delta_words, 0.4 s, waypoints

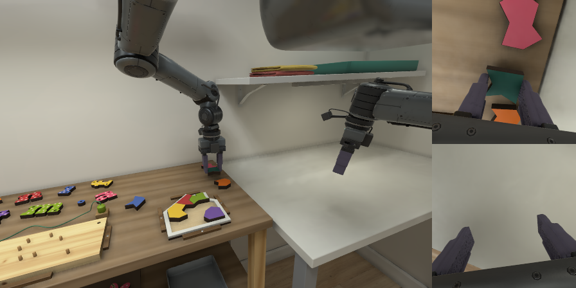R 383 266 607, -17 98 11, 57 0 82, 94. L -26 326 745, -1 100 0, 96 1 28, 45. Base. Camera 365, -1 29 96, 100 4 0

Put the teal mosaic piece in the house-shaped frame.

R near 1 L left 19 up 14 near 43 ccw 27 close 10 B500500500
